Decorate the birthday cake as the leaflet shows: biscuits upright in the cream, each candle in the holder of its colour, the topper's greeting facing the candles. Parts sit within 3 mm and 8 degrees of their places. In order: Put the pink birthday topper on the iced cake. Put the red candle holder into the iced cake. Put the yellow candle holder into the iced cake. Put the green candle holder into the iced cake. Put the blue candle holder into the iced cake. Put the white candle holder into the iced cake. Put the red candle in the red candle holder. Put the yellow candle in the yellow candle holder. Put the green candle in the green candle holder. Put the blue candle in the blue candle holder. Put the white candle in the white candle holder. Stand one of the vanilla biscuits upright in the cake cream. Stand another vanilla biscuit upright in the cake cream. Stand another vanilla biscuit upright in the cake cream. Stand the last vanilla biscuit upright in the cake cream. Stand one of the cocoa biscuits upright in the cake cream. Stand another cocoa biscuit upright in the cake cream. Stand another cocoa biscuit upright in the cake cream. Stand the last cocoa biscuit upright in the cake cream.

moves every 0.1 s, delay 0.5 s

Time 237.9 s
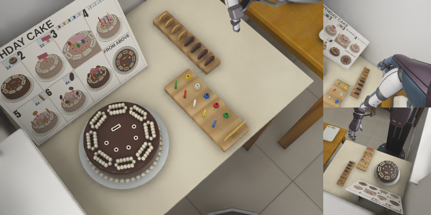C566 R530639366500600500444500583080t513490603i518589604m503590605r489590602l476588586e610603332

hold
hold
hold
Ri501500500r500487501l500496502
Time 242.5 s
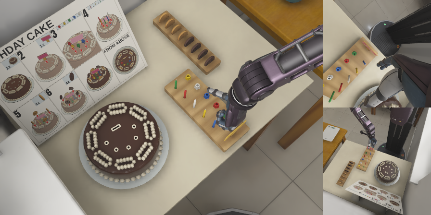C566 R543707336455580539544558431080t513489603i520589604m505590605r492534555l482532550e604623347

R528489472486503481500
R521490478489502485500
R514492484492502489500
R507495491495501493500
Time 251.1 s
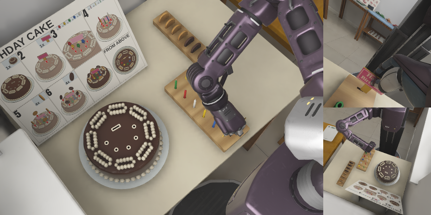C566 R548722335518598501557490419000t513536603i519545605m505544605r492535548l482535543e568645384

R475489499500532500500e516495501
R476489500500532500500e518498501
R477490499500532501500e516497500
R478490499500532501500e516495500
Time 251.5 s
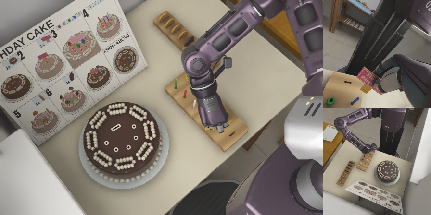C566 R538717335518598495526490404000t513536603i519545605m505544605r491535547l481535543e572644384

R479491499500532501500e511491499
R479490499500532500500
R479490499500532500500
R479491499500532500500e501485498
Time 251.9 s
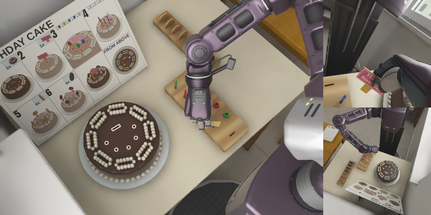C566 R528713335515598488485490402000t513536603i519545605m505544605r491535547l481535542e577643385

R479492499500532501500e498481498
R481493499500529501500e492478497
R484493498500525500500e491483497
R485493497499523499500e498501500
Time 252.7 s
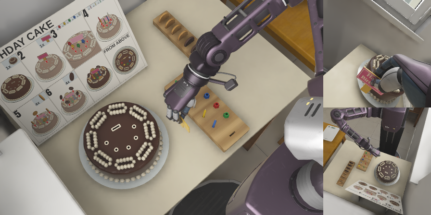C566 R511706334500598482416490446000t513536603i519545605m505544605r491535547l481535542e579631384

R475492499500534501500
R475492499500533501500
R475492498500533501500e457505495
R475493497501532500500e449497491
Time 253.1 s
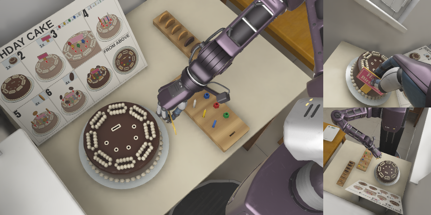C566 R506704334496598482404491472000t513536603i519545605m505544605r491536547l481535542e580638385

R473493497501532500500e443489487
R471494497500532499500e440477480
R468497497500533499500e435457471
R466497498501532499500e435445460
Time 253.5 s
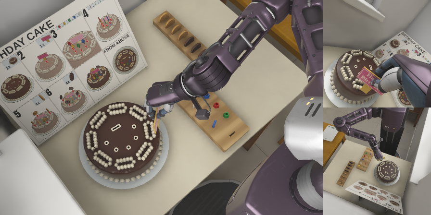C566 R496701334487598486402490519000t513536603i519545605m505544605r491536547l481535542e568648384

R465500499502530500500e441452454
R466504499501526500500e452470456
R474512499501516500500e466487467
R483517498500507500500e478496478
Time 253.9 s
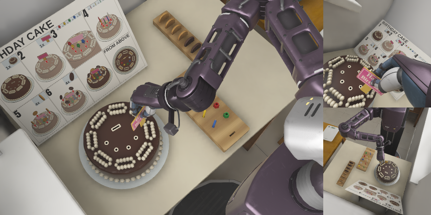C566 R487699333483598491415490552000t513536603i519545605m505544605r491536547l481535542e553644380

R492517499e488499488
R497511499t504535477e493498492
R500505499e497498496
hold
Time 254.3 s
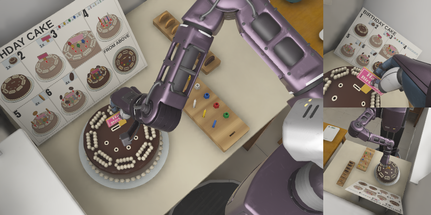C566 R474699333481598499441490580000t513536603i519545605m505544605r491536547l481535542e531628364

hold
hold
hold
R502503499505497502500
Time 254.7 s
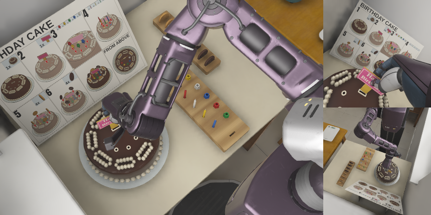C566 R469705333481598500446490584000t513536603i519545605m505544605r491536547l481535542e525627358

R503506498510495504500
R503508497509496504500
R501507498
R501506499
R501505500
R500505499
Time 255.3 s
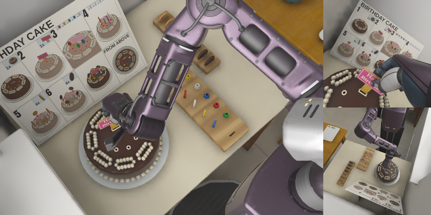C566 R470706333480598503445486582000t513536603i519545605m505544605r491536547l481535542e523627357

R500504499
hold
R500501499
hold
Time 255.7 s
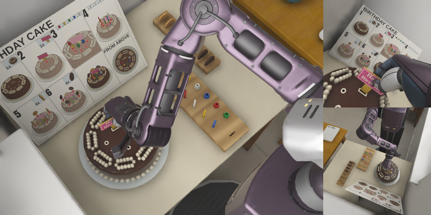C566 R470708333477597508443480580000t513536603i519545605m505544605r491536547l481535542e522629356

hold
hold
R501503499
R501506499
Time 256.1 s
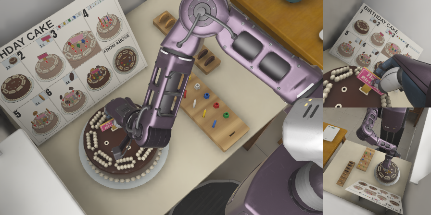C566 R470710333477597508443480580000t513536603i519545605m505544605r491536547l481535542e522631356

R500508499
R500507499e498503499
R500504499e498501498
hold
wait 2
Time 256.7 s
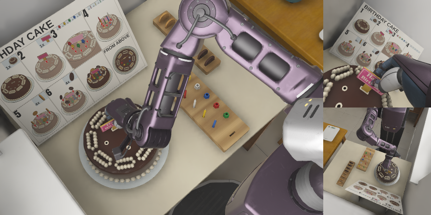C566 R470711333477597508443480580000t513536603i519545605m505544605r491536547l481535542e522632356

Rt501519491i498490496m499489494
Rt501500500i500499500m500499500
Rt500498500i500502500m500502500
Rt500497500i500504500m500504500
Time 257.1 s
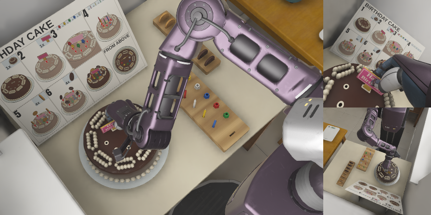C566 R470713333477597508443480580000t513536603i519545605m505544605r491536547l481535542e521633355

Rt500494500i500507500m500508500r500500501l500500501
Rt500493500i500507500m500507500r500497503l501498504
Rt500495500i501503500m500504500r500499504l500499503
Rr500498504l501499505
Rr500500505
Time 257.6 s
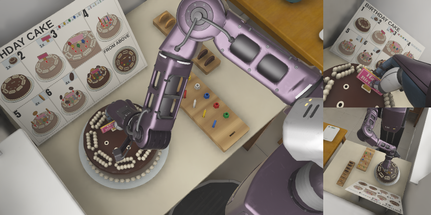C566 R470713333477597508443480580001t513532604i519547605m505546605r491536547l481535542e521633355

Rl501499503
Rt500500501r500500502
Rr500500502l500500501
Rl500500501
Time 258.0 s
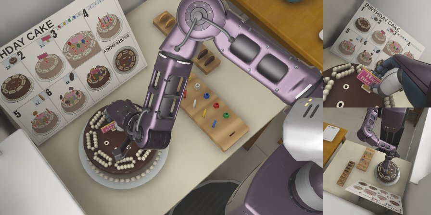C566 R470713333477597508443480580014t513526604i520553605m505553605r491534550l482534546e521632355

R500499499
R500496499
R500491499
R500484499
R500479499
R500480499
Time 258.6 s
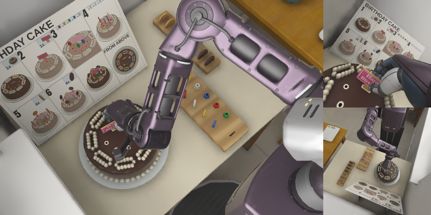C566 R470713333477597508443480580014t513526605i520553605m505553605r491534555l482533550e521632355

R500485499e504486500
R501492499
hold
R500499499
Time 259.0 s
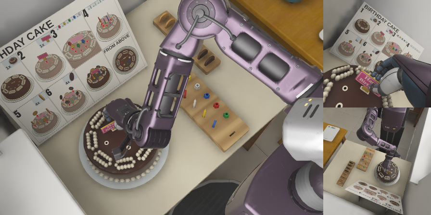C566 R470710333477597508443480580014t513526605i520553605m505553605r491534556l482533550e522631356

hold
hold
Rt500499500i500502501
Rt499491501i499511502m499493495
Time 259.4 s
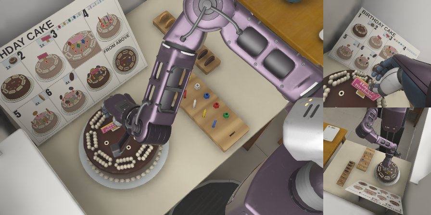C566 R470704333477597508443480580014t513526605i520553605m505553605r491534556l482533550e523626356

Rt500479502i497523502m499485480
Rt500469499i494530498m500485468
Rt500472497i494524496m501491468
Rm501499479
Rm500500490
hold
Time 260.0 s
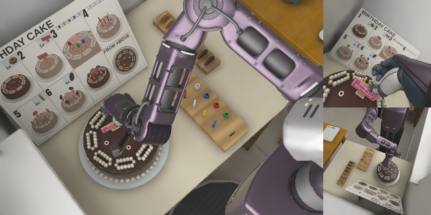C566 R470704333477597508443480580020t512521606i520560607m505548602r491534556l482533550e523626356

Rm500500498
hold
hold
R504494500t500503501i499495501
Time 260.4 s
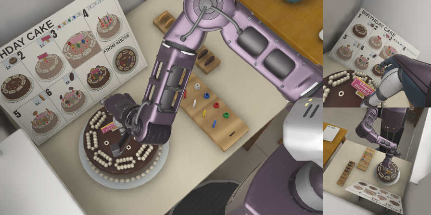C566 R470704333477597508443480580059t512490603i513588604m505536564r491534556l482533550e523626356

R509489502500498500500t500512502i499482502
R520489507499492497500t500511501
R530495511498483493500t500512500i500487500
R536501514497476490500t500509500i500489500e542483529
R537505513498472488500t500511500i500488500e547490532
R534508512499470488500t500512500i500488500e550503534
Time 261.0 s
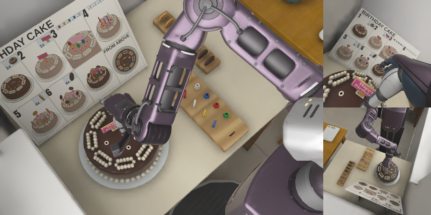C566 R470704333477597508443480580059t512490603i513587604m505536562r491534556l482533550e523625356

R532509511500470488500i500494500e552515534
R529510510502469489500t500509500i500496500e550520530
R529510509503469489500t501502499i501495499e547520524
R527511508505468491500t502515496i503482494m500500498r500500498l500500499e542519518
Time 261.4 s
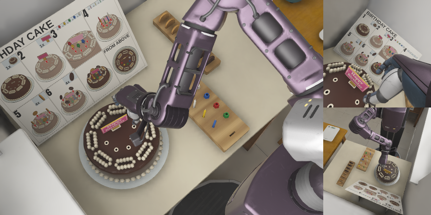C566 R482701338485599501425488565032t512506605i512566605m505536562r491534556l482533550e538619367

R527511508506468493500t500504499i500495499m500501500r500500499l501500500e540518514
R527511508507468495500t501516496i502487496m500500499r500500498l500500499e539519511
R528511508507468497500t499497502i498510503m500500501r500500501l500500501e540519509
R528512507507467499500e542521507
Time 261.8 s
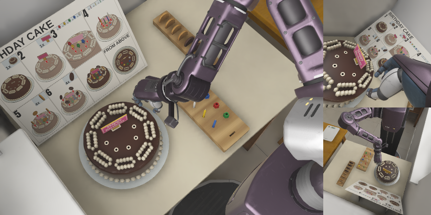C566 R493704341498600499407499536018t512517605i512558606m505536562r491534556l482533550e552623376

R528512508507466501500e542518504
R529512508506467503500e544517501
R530513509506467504500i500502500e545514499
R531514509504466506500e545512496
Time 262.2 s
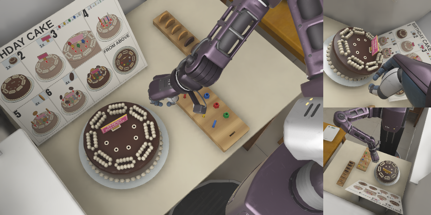C566 R503709345507600507400507497002t513527603i514546603m505537562r491534554l482533550e568630382

R532515510503466507500e542508494
R531514511501469508500e538511491
R529514511501471507500e538518491
R531516511500472507500e539526487
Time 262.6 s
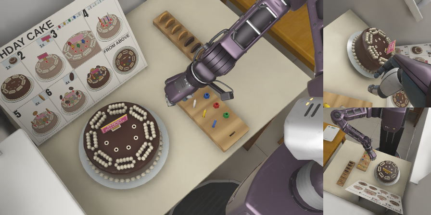C566 R514713349501598517410508457010t513523605i513555605m505537562r491534555l482533551e583637384

R536517512498472507500e537525485
R535519512498477506500
R527518509499486504500
R516517505
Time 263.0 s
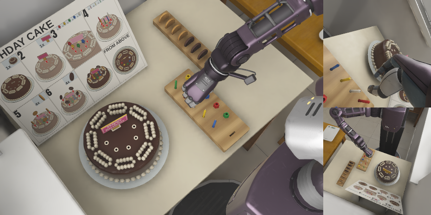C566 R525718353484597518435503424011t513522605i513556605m505536562r491534556l482533551e599641383

R507512502
R502508500
hold
hold
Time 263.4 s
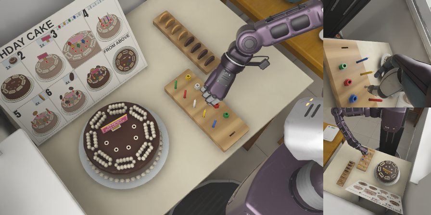C566 R539726358470595508466497406011t513522605i513556605m505536562r491534556l482533551e614651377

R499500499500500500500
hold
hold
R500502498
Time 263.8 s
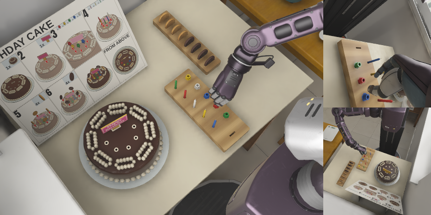C566 R541730359469595507468497405011t513522605i513556605m505536562r491534556l482533551e614652377

R500506496
R500510495
R500512496
R500514498
R500515499
R500513499
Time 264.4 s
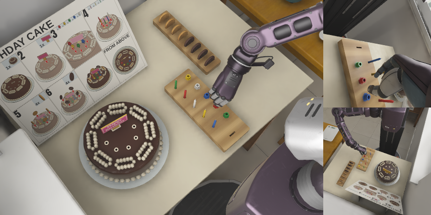C566 R542731359469595507468497405011t513522605i513556605m505536562r491534556l482533551e614652377

R500509499
hold
hold
R499500499
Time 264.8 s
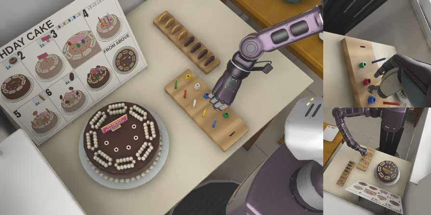C566 R542736358469595507468497405011t513522605i513556605m505536562r491534556l482533551e612654378

hold
hold
Rt500506500i500496500
hold
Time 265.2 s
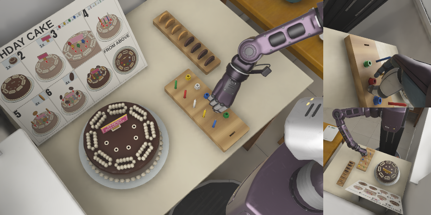C566 R542739358469595507468497405011t513522605i513556605m505536562r491534556l482533551e611655378

Rt500506500i500495500
Rt500505500i500495500
Rt500505500i501495500
Rt500502499i500498499
Rt501506498i501495498m500500499r500500499l500500499
Rt501511496i501490496m500500497r500500497l501500498
Rt501513495i502489496
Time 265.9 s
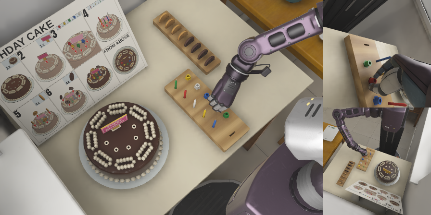C566 R542739358469595507468497405003t513528605i513552605m505536562r491534556l482533551e611655378

Rt501512496m500500497l501500498
Ri502489496m500500497r500500498l501500498
Rr500500498
Rm500500497r500500498l500500498
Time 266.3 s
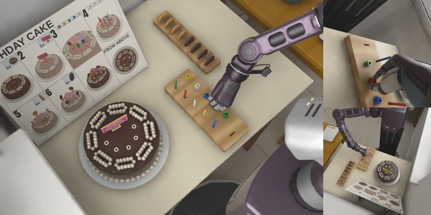C566 R542739358469595507468497405002t513529605i513550605m505537562r491534555l482533550e611655378

hold
Rm500500498r500500498l500500498
R500498499m500500498r500500498
R500493499
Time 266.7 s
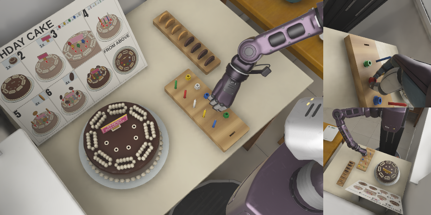C566 R542739358469595507468497405001t512530604i513550605m505537558r492534552l483533547e611655378

R499486499m500501498r500501498l500501498
R498475499
R494466497
R485458493e503485500
R474456487500501500500e491485505
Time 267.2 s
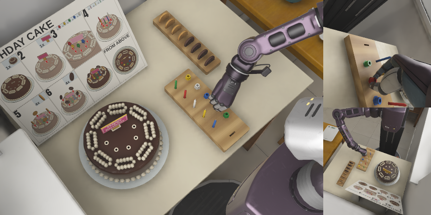C566 R542738358469595507468497405001t512530604i513550605m505537554r492534549l482533545e611655378

R462460482500502500500
R455467479499503500500t502511496r500501499l500501500
R449474477499503500500
R447479476500503500500
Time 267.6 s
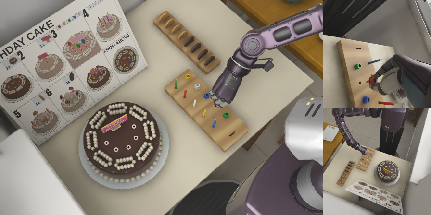C566 R540727357469595507468497405001t512530604i513550605m505538553r492534548l482534543e614651377

R445484475500503500500e438483512
R445487474500503500500
R445491474500503500500
R444493474500503501500
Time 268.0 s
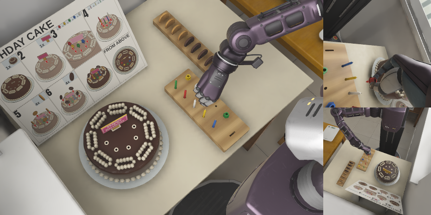C566 R527715351470595508466497406001t513530604i513550605m505538553r492535547l482534543e607647380

R443495474500504501500e437491492
R444498474e438492487
R444500474500503501500e439495482
R445502474500503501500e443501479
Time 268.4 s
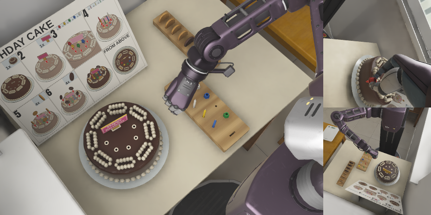C566 R507709342471595509462497407001t513530604i513550605m505538553r492535547l482535543e584642385

R448505476e451507479
R454507480e458510479
R467511486e469512483
R480512491e481513489
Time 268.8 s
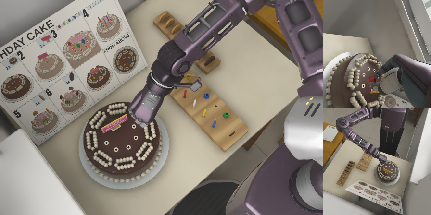C566 R486707332471595510459497409001t513530604i513550605m505538553r492535547l482535543e560638382

R491511496e493510496
R497509499e497506498
Re500503500
hold
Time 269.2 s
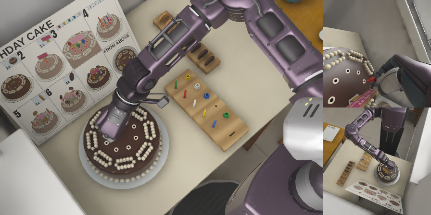C566 R468709324471595510457497410001t513530604i513550605m505538553r492535547l482535543e541639374

hold
hold
hold
hold
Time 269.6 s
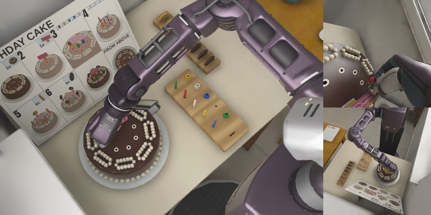C566 R464713322471595510457497410001t513530604i513550605m505538553r492535547l482535543e536644371

R501505499499501501500
R501509500
R501510500498501501500
R500508500499500501500
R500507499
R500508498
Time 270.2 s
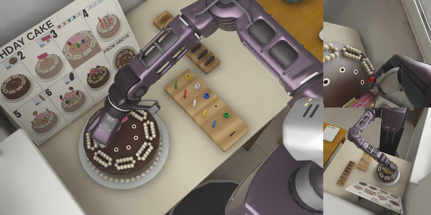C566 R464713322471595510457496410001t513530604i513550605m505538553r492535547l482535543e536644371

R500507498
R500507499
R500505499
hold
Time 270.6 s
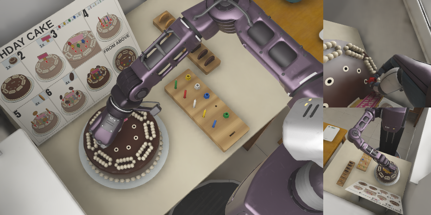C566 R464717323469595509456494410001t513530604i513550605m505538553r492535547l482535543e537647371

hold
hold
Rt501506498i500494498
Rt500501500i500499500
